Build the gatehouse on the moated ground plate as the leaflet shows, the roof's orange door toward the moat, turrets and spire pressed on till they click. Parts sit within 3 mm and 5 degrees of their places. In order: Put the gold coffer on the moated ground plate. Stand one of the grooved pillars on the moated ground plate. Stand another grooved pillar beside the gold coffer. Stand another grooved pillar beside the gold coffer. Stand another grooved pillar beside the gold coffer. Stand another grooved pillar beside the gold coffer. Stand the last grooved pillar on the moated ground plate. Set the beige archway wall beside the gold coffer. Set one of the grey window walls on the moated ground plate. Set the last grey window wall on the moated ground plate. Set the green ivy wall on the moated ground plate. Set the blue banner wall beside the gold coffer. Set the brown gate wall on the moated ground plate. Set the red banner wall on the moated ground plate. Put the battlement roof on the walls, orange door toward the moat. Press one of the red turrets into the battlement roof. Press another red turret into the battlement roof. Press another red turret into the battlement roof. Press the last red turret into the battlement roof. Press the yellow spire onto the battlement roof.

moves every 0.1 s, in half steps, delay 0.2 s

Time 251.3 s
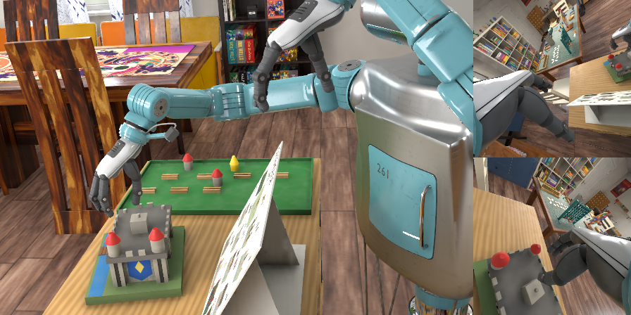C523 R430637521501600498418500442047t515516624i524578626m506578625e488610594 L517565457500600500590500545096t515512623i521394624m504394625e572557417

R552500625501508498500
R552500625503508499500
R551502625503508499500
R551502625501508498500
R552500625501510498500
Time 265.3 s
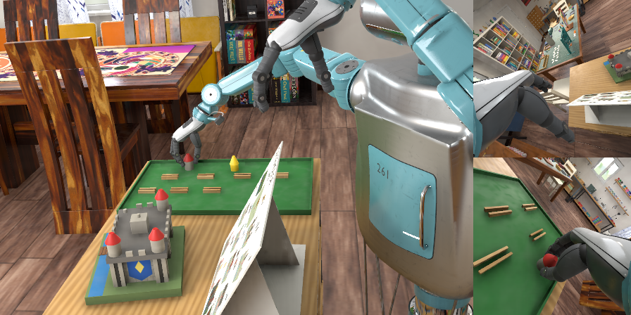C523 R448675655500600500401500488022t515526625i524563626m506562625e534597644 L517565457500600500590500545096t515512623i521394624m504394625e572557417

hold
hold
R500480500
R499456496t501509498m500496498
R496426482t501508499
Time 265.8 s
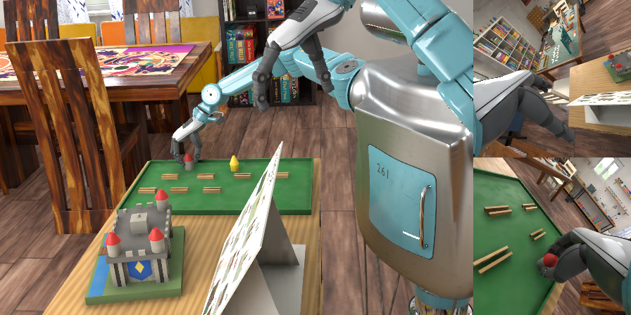C523 R448675656500600500401500488021t515526624i524563626m506561625e534597644 L517565457500600500590500545096t515512623i521394624m504394625e572557417

R490406462i499494499m500497499e523478506
R481406434
R474416408i499495499
R472436390t501508498
R469454380498500499500
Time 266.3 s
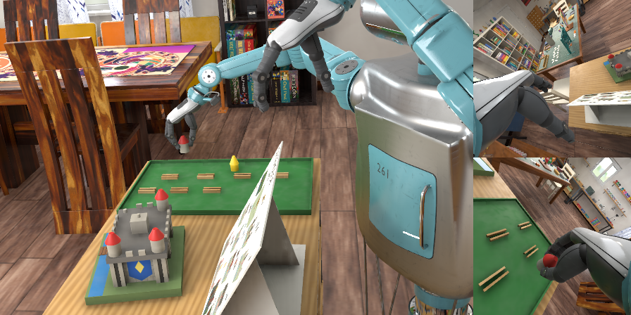C523 R446656647500600500401500488021t515526625i524563626m506561625e539591645 L517565457500600500590500545096t515512623i521394624m504394625e572557417

R467468375
R465478373
R464488370
R464494370
R464496370
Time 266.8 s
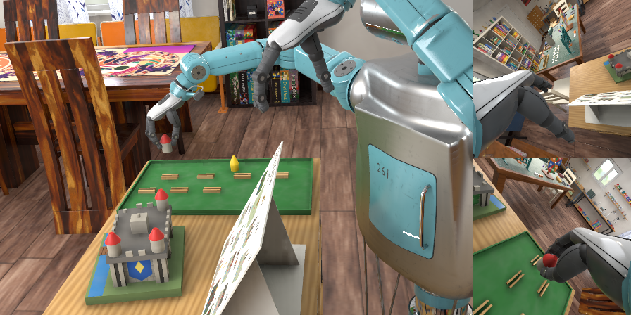C523 R438644615500600500401500488021t515526624i524563626m506561625e530593642 L517565457500600500590500545096t515512623i521394624m504394625e572557417

R466498371
R466500371
R465500373e421534425
R465500374
R469500380497500501500
